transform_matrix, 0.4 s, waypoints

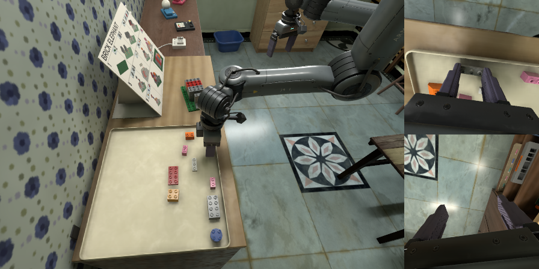R 463 6 127, 0 0 -100, 0 100 0, 94. L 194 495 33, 0 0 -100, -90 43 0, 40. Base. Camera -139 708 609, 54 -29 -79, -45 -89 3
right matrix: -1.000 0.000 0.000 0.463 0.000 1.000 0.000 0.006 0.000 0.000 -1.000 0.127; gripper: 0.094
left matrix: -0.429 -0.903 0.002 0.194 -0.903 0.429 0.003 0.495 -0.003 -0.001 -1.000 0.033; gripper: 0.040
base: 0.000 0.000 0.000

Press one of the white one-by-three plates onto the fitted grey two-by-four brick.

right matrix: -1.000 0.000 0.000 0.463 0.000 1.000 0.000 0.007 0.000 0.000 -1.000 0.127
left matrix: -0.428 -0.904 0.002 0.238 -0.904 0.428 0.001 0.488 -0.002 -0.001 -1.000 0.069; gripper: 0.030
